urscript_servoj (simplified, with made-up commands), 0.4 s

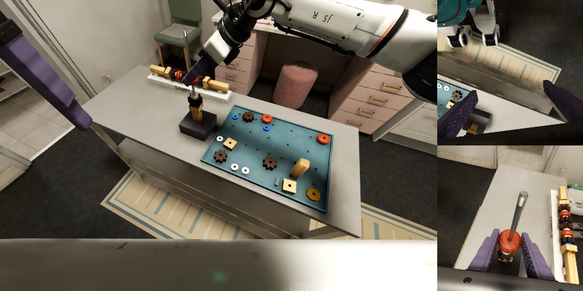R joints 93 18 -86 76 -78 55 -15, 586 84 978, 23 63 -74, 94 -34 0, 42. L joints 144 64 -105 122 128 -106 67, 300 270 1084, 0 0 -100, -11 99 0, 128. Torso joints 300. Camera 142 0 1258, 57 0 -82, 0 -100 0
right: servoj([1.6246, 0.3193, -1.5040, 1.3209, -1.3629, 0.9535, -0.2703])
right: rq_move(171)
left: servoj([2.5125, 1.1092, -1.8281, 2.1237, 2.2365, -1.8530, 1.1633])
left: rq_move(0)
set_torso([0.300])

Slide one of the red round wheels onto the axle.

right: servoj([1.5465, 0.3273, -1.5373, 1.3352, -1.4109, 0.8801, -0.2850])
right: rq_move(149)
